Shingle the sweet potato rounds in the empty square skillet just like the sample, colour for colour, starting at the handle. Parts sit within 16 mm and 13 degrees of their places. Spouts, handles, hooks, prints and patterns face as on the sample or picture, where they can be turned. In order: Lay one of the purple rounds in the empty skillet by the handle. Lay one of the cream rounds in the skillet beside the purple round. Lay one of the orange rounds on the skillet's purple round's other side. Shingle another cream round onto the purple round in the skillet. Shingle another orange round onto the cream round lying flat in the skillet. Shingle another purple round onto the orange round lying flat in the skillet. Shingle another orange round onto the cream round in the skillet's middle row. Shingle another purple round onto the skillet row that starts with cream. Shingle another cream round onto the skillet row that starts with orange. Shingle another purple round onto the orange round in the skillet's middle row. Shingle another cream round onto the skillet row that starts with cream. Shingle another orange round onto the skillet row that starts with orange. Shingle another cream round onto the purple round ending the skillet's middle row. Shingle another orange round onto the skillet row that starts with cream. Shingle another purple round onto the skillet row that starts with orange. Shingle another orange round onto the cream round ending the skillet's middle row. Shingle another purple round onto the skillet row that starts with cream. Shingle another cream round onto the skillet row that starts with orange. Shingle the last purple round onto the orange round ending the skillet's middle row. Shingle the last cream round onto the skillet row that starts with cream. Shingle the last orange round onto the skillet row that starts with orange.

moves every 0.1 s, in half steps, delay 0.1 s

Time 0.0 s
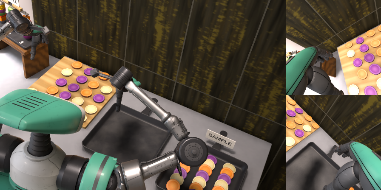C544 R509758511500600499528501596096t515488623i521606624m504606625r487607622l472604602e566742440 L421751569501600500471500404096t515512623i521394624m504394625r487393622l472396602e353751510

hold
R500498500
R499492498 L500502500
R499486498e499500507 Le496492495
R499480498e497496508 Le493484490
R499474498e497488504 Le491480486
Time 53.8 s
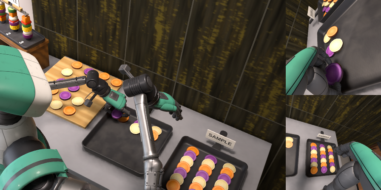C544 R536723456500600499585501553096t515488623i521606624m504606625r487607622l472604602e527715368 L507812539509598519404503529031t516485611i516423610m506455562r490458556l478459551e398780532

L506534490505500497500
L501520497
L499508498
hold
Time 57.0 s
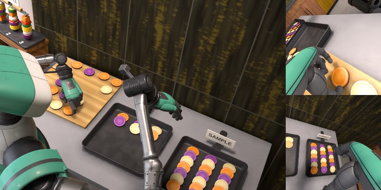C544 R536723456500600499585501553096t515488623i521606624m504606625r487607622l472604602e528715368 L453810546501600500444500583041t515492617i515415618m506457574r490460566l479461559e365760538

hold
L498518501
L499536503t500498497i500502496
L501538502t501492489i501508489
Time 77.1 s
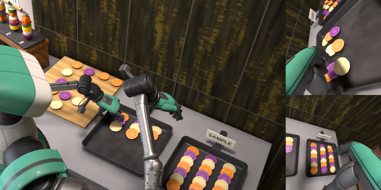C544 R536723456500600499585501553096t515488623i521606624m504606625r487607622l472604602e527715368 L498808533509598519403505522041t515492617i515415618m506456574r490459565l479461559e390778532

L417488558491484504500
L416496560491484504500
L418500560490484503500
L417500558490484503500e430468485
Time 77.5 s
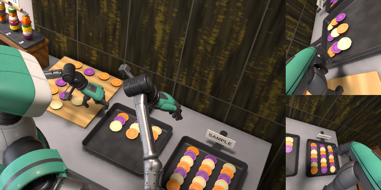C544 R536723456500600499585501553096t515488623i521606624m504606625r487607622l472604602e527715368 L480806545506599514401504510041t515492617i515415618m506457574r490459565l479461559e373770534

L417498558491484504500e439480474
L416500560491486504500e449490467
L416500560491486504500
L419506559491484504500
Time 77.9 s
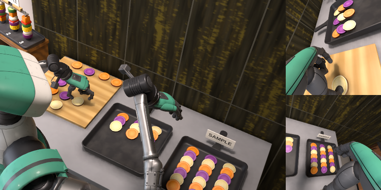C544 R536723456500600499585501553096t515488623i521606624m504606625r487607622l472604602e527715368 L461805558503600507400503499041t515492617i515415618m506457574r490459565l479461559e359765529

L426510553491484504500
L439518545493486503500
L459526531495488503500
L477524518496492502500
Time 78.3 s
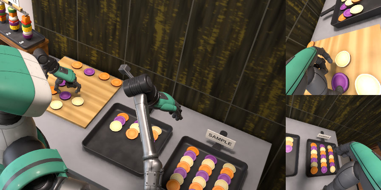C544 R536723456500600499585501553096t515488623i521606624m504606625r487607622l472604602e527715368 L446808568501600501401501488041t515492617i515415618m506457574r490459565l479461559e353766522

L490512507
hold
hold
L500520500
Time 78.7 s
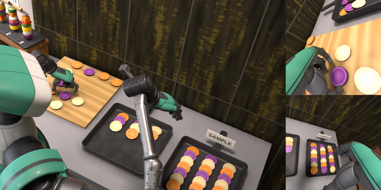C544 R536723456500600499585501553096t515488623i521606624m504606625r487607622l472604602e527715368 L444811570500600500401500485041t515492617i515415618m506457574r490459565l479461559e353767521

L499538503t500498497i500502496
L499536503t501492489i501508489
L500526500t501491493i501506495
L500516500t500497499i500503500m500500499l500499499
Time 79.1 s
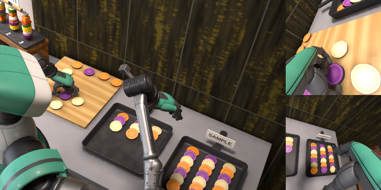C544 R536723456500600499585501553096t515488623i521606624m504606625r487607622l472604602e527715368 L444817570500600500401500485033t516486611i516421611m506457574r490459565l479461559e353768520

L500510500t500498503i500503503m500500497r500500498l501499498
L500510500t500496502i500505500r500500497l501500497
L500510500t500494499i500505498m500500497l501500497
L500498500m500500497r500500497
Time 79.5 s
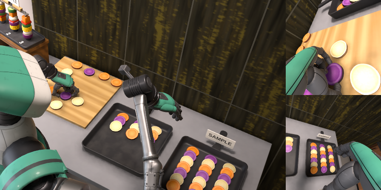C544 R536723455500600500585501553096t515488623i521606624m504606625r487607622l472604602e527715368 L444818570500600501401500485032t515486611i516422612m506456571r490459563l479461557e353768520

L501480497t501493499i501505498m500500497r500500497l500500498
L507466492
L514464487i501506499m500500497r500500497l500499498
L511476490
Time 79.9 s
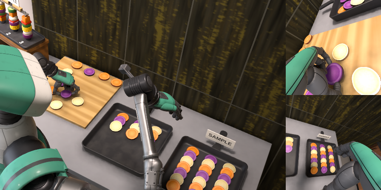C544 R536723456500600499585501553096t515488623i521606624m504606625r487607622l472604602e527715368 L445813569500600500401500485031t516485611i516422611m506456568r490459560l479461555e353768520

Lt500494499i500505499m500500497r500499497l500499498
hold
Lm500499498l500499498
L504498498m500499498r499499499
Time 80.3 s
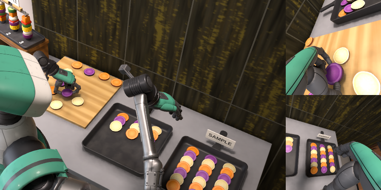C544 R536723456500600499585501553096t515488623i521606624m504606625r487607622l472604602e527715368 L447811568500600500401500485031t516485611i515422611m506456565r490459557l479460552e353767521

L517490485
L534482473502502499500
L553480459504506500500
L569486445504510500500
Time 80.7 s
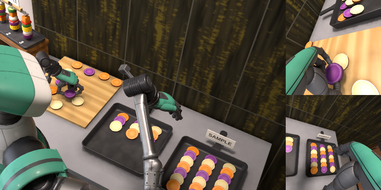C544 R536723456500600499585501553096t515488623i521606624m504606625r487607622l472604602e527715368 L452809564500600501401500486031t515485611i515422611m506455563r490458557l478459551e354767522

L579492438506514499500
L582498434507516497500
L583498433507516497500
L583500433507516497500
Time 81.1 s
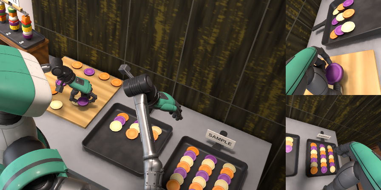C544 R536723456500600499585501553096t515488623i521606624m504606625r487607622l472604602e527715368 L469808551501600506400501497031t515485611i515422611m506455563r490458557l478459551e362766530

L585500432507516497500
L587500432507518497500
L587498432507518497500
L585498432510516497500
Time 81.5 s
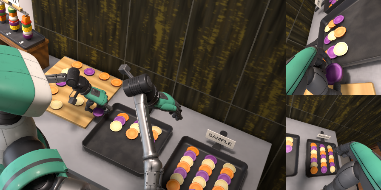C544 R536723456500600499585501553096t515488623i521606624m504606625r487607622l472604602e527715368 L488808536503599511401502510031t515485611i515422611m506455563r490458557l478459551e377772534

L585500432510516497500
L583502433507516497500
L582508434507518497500
L579518438507518497500
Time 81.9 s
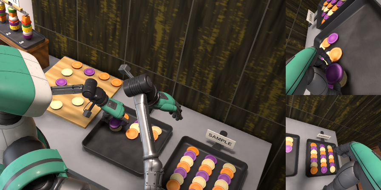C544 R536723456500600499585501553096t515488623i521606624m504606625r487607622l472604602e527715368 L506808522506598517403502522031t515485611i515422611m506455563r490458557l478459551e397780531

L563532450507516497500
L545542465507516497500
L524542482505514497500
L507534492504510498500t500496499i501504499r500499499
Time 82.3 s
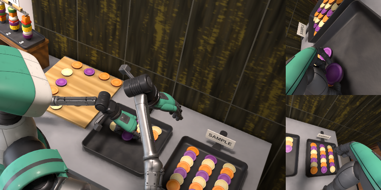C544 R536723456500600499585501553096t515488623i521606624m504606625r487607622l472604602e527715368 L519816512510597521406502535031t515485611i515422611m506455563r490458557l478459551e410783526

L499522498t500499500i500501500
Lt500500501i500500501r500501500
Lt500501502i500499503r500501500
L500500500t500502504i500498504
